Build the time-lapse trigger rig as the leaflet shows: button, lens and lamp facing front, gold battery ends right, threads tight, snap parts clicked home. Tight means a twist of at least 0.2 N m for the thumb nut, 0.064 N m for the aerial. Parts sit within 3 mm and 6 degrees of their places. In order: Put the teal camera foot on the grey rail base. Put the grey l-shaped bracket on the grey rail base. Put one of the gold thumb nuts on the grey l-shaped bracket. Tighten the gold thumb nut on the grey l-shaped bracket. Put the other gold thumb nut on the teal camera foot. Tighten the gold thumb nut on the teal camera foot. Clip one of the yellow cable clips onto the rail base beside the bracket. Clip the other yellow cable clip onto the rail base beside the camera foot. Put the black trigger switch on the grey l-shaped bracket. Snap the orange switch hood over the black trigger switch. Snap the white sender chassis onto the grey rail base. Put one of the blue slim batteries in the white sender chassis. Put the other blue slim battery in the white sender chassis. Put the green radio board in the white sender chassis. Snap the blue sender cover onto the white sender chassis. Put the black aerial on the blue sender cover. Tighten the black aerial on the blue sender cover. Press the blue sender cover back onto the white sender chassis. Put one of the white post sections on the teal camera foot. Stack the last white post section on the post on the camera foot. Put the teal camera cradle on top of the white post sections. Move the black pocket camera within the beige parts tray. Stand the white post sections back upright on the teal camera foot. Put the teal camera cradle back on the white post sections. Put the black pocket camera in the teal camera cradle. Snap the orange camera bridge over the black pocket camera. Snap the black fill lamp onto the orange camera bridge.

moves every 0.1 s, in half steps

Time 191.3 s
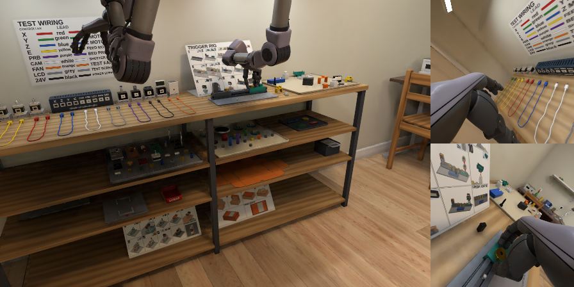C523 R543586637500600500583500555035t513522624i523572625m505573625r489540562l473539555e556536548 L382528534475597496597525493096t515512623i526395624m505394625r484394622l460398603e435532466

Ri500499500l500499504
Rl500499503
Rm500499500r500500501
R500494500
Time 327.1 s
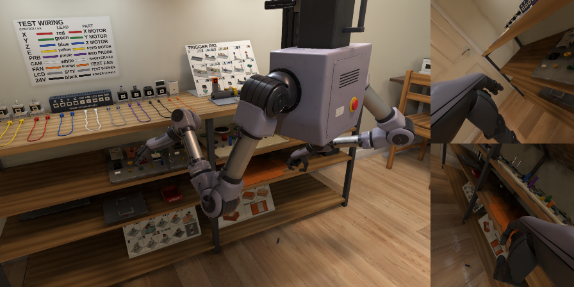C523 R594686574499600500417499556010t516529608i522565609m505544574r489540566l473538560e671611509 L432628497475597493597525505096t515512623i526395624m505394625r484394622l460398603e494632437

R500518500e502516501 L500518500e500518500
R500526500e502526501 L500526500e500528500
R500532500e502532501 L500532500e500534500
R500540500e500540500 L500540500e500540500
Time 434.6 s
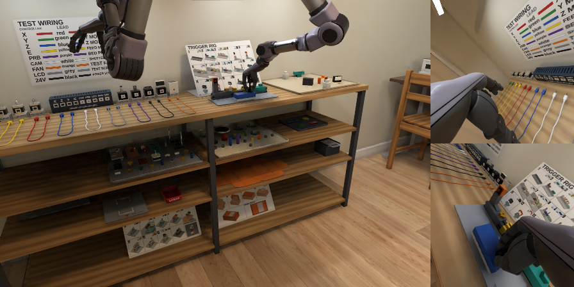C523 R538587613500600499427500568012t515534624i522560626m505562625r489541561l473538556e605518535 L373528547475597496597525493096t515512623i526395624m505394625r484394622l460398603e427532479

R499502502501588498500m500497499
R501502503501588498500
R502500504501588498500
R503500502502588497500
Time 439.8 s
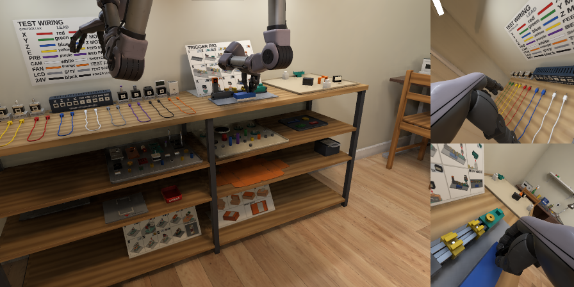C523 R538587614500600500586500552009t512534624i521558624m505559625r488541558l473539553e552537527 L374528547475597496597525493096t515512623i526395624m505394625r484394622l460398603e427532479

Rt508520493i499492498r500501498l500501498
R499502497500504500500
hold
hold
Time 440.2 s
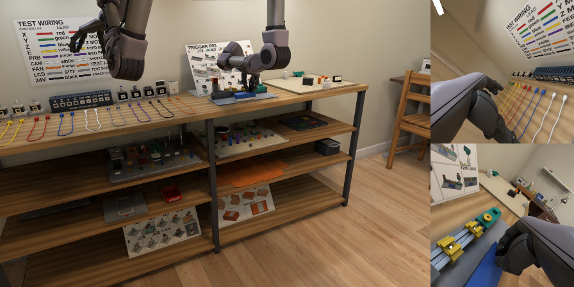C523 R538587614500600500588500548010t513534624i521558625m505559625r488543556l472540551e551538528 L374528547475597496597525493096t515512623i526395624m505394625r484394622l460398603e427532479

Rt506515495i499494498m500491496r500501499
Rt502505499i500498499m500497499r500501500
Rt500499500i500501500m500501500r500500501
Rr500499501
Rt501499500i500501500m500501500
Ri500501500
Rt501497500i500503500m500503500
Rt501493500i501507500m500507500r500499502l500499502
Rt502492500i501508500m500507500r500499505l500499504
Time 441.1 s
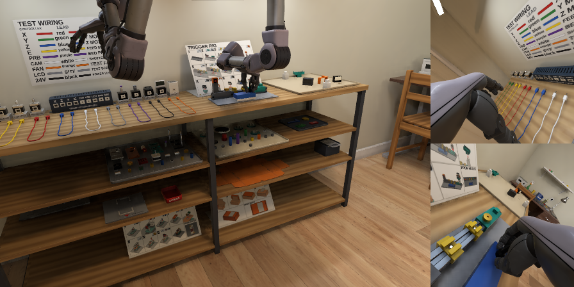C523 R538587614500600500588500547017t513531624i522562625m505563625r488542557l472539552e551538528 L374528547475597496597525493096t515512623i526395624m505394625r484394622l460398603e427532479

R500502500t502493501i501507500m500506500r500498506l501498505
Rt502495501i500505500r500499506l500499505
Rt501498500i500502500m500501500r500500505l500499505
Rt501503500i500499500m500498500l500500503
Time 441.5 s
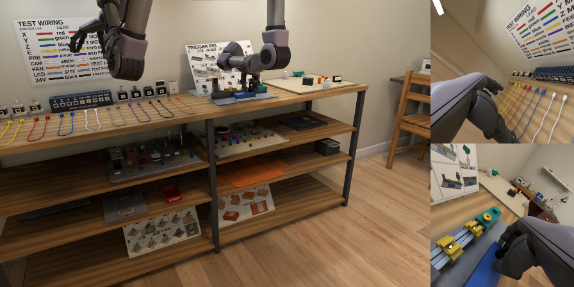C523 R538587614500600500588500547028t514526624i522569625m505569625r489540565l473538558e551538528 L374528547475597496597525493096t515512623i526395624m505394625r484394622l460398603e427532479

Rt501511498i500494499m500494498r500500499l500500499
R500498500t502521495i499490498m500490497r500500497
R502482501t503525492i499489497m500490496l500500497
R502456501t500492502i500503501m500504502r500500502l500500502
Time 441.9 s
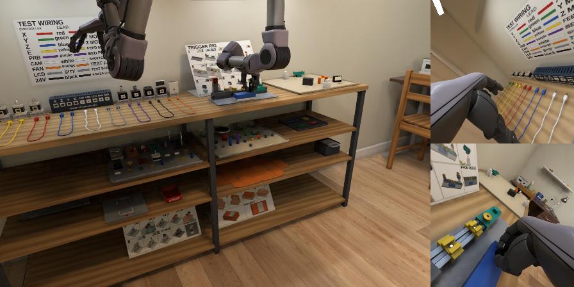C523 R538586613500600500588500547011t515536622i522563624m505562623r489540563l473538557e551538528 L373528547475597496597525493096t515512623i526395624m505394625r484394622l460398603e427532479

R502424504500498500500t500489503i500505502
R502414501500496500500t499487503m500506503
R510438492500484500500t500495501m500502501
R519472481500470500500t500500499i500499500
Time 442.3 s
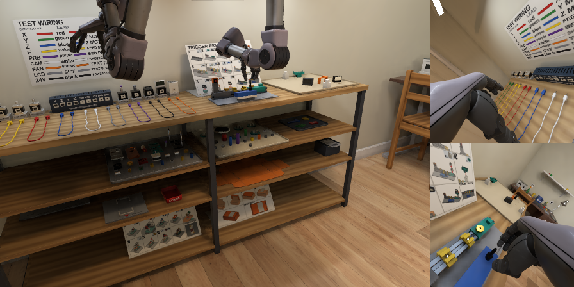C523 R538571613500600500586500552028t515525625i522567626m505567626r489540566l473538560e551537527 L373528547475597496597525493096t515512623i526395624m505394625r484394622l460398603e427532479

R525492476500464500500t500502499m500499499
R526498479500464500500
R525502480500464500500
R526502479500464500500
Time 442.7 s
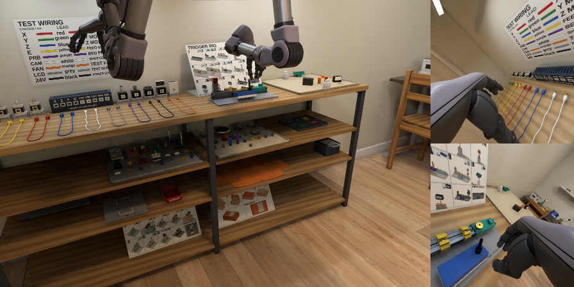C523 R544570608500600500569500573025t515527624i522566626m505566625r489540566l473538560e561534517 L374528547475597496597525493096t515512623i526395624m505394625r484394622l460398603e427532479

R523500479500464500500
R522498481500468500500
R517500485502474501500
R509500489502482501500
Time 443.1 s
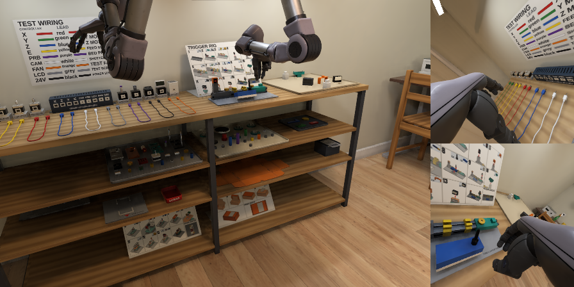C523 R548570604500600500550500587025t515527624i522566626m505566625r489540566l473538560e574529510 L374528547475597496597525493096t515512623i526395624m505394625r484394622l460398603e427532479

R503500495
hold
hold
B499498501
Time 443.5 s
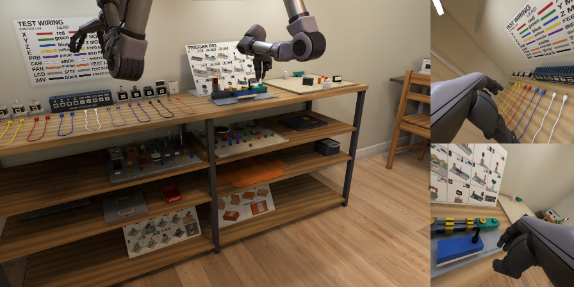C523 R549570604500600500547500588025t515527624i522566626m505566625r489540566l473538560e576528509 L374528547475597496597525493096t515512623i526395624m505394625r484394622l460398603e427532479

B496495503
B492491506
B488487510
B484482514
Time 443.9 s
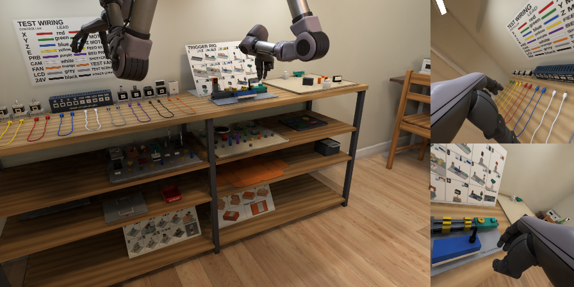C523 R551570604500600500545500589025t515527624i522566626m505566625r489540566l473538560e580528510 L377528544475597496597525495096t515512623i526395624m505394625r484394622l460398603e432532478

B480477518
B476472521
B473468524
B470464526
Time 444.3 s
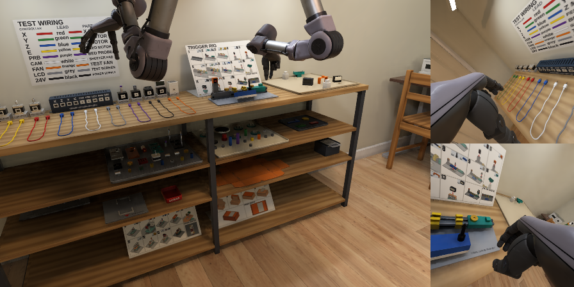C523 R560570605500600500540500592025t515527624i522566626m505566625r489540566l473538560e594528513 L390528535475597494597525501096t515512623i526395624m505394625r484394622l460398603e448532472

B466460529
B464457532
B461454534
B460452536
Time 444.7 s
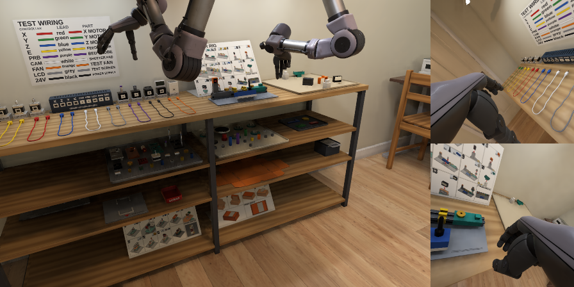C523 R574570608500600500531500595025t515527624i522566626m505566625r489540566l473538560e616528519 L411528523476597492596525510096t515512623i526395624m505394625r484394622l460398603e475532465

B457448538
B456447539
B453444541
B452443542
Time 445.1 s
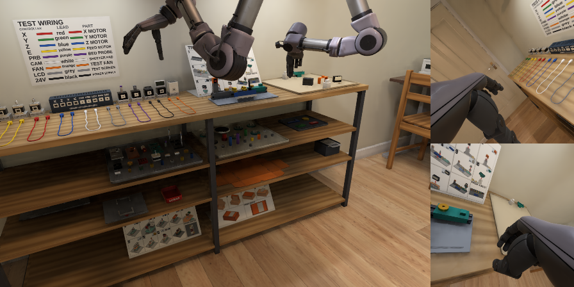C523 R590570613500600500520500598025t515527624i522566626m505566625r489540566l473538560e643528530 L438528509477597489595525521096t515512623i526395624m505394625r484394622l460398603e509532459

B453443542
B452442543
B452442543
B453443543
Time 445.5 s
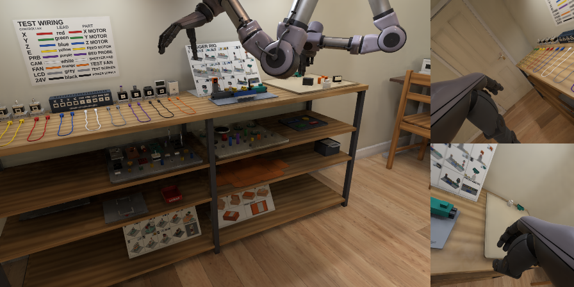C523 R608570621500600500507500600025t515527624i522566626m505566625r489540566l473538560e670528545 L470528499478597487591525533096t515512623i526395624m505394625r484394622l460398603e546532458

B454444542
B455446540
B456447539
B457448538
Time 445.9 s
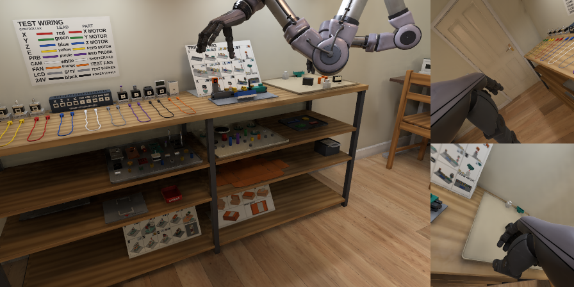C523 R622570631500600500495500600025t515527624i522566626m505566625r489540566l473538560e694528563 L501528492480597484586525544096t515512623i526395624m505394625r484394622l460398603e581532461

B459452535
B462455533
B464457532
B467461529
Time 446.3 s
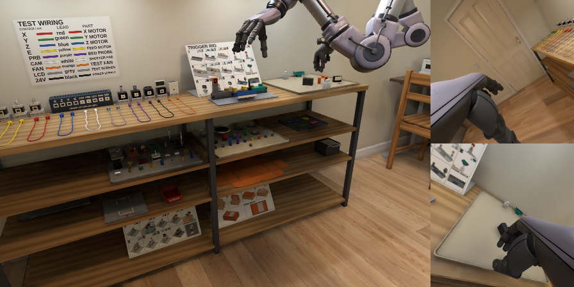C523 R634570639500600500486500599025t515527624i522566626m505566625r489540566l473538560e712528580 L525528491482597482582525551096t515512623i526395624m505394625r484394622l460398603e610532468

B470465526
B474470523
B477474520
B481478517
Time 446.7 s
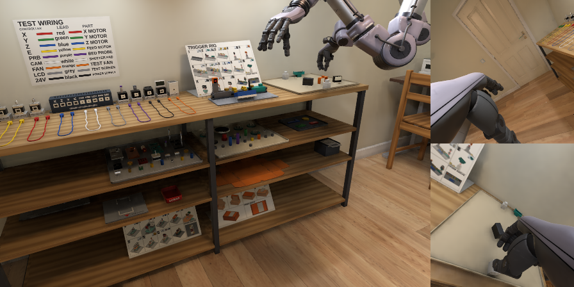C523 R642570647500600500478500598025t515527624i522566626m505566625r489540566l473538560e724528593 L546528491483597481578525558096t515512623i526395624m505394625r484394622l460398603e630532473

B485482513
B489487509
B493492506
hold
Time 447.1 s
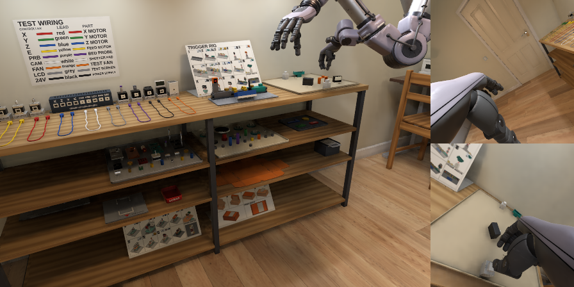C523 R646570651500600500475500597025t515527624i522566626m505566625r489540566l473538560e729528599 L554528491484597480576525560096t515512623i526395624m505394625r484394622l460398603e639532477

hold
hold
R506512499500494500500t500497500i500504500m500504500
R512524500501486498500t500493500i501507500m500507500
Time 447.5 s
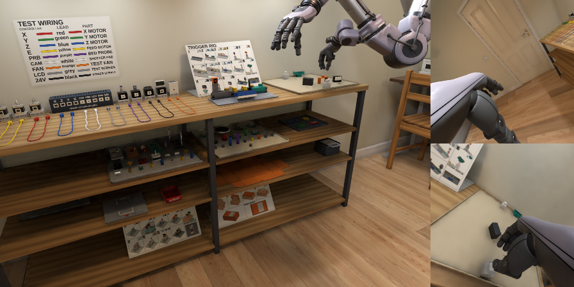C523 R645571651500600500474500596026t515526624i522567626m505567625r489540566l473538560e729528599 L554528491484597480576525560096t515512623i526395624m505394625r484394622l460398603e639532477

R519538500501478498500t500490500i501510500m500510500
R520542499501474498500
R518540498501480498500
R511532498500488500500
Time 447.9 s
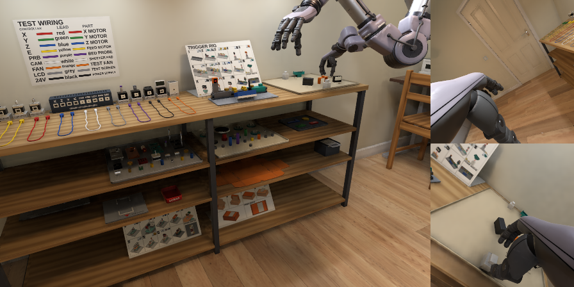C523 R649578651502600501459500591044t515517624i523576626m505577625r489540566l473538560e737524602 L554528491484597480576525560096t515512623i526395624m505394625r484394622l460398603e639532477

R503518499
R502506501500498500500
hold
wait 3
Rt500497501i500504501m500496498
